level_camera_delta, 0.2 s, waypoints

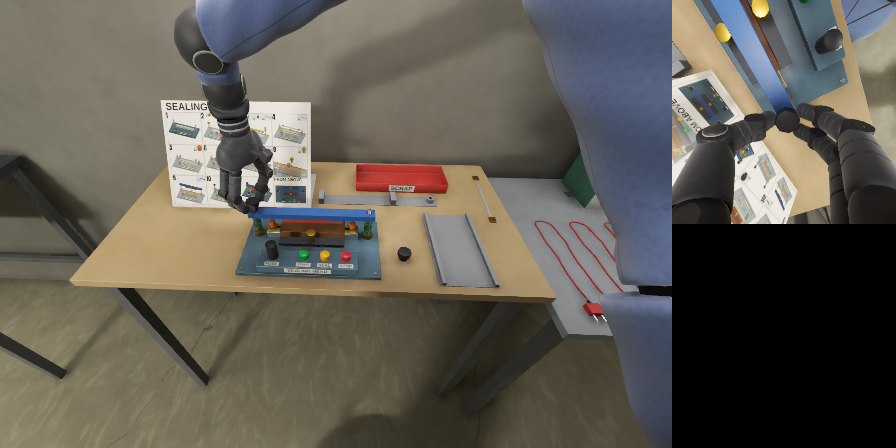R -205 449 558, 0 100 0, -55 0 -83, 23, tips 0 -21 176, 15 25 177, -15 23 178. Base. Head -4 43. Camera 575, 0 69 72, 100 0 0

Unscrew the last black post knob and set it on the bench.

R500501498500446500485t500512496i500493498m500490497 B500500500
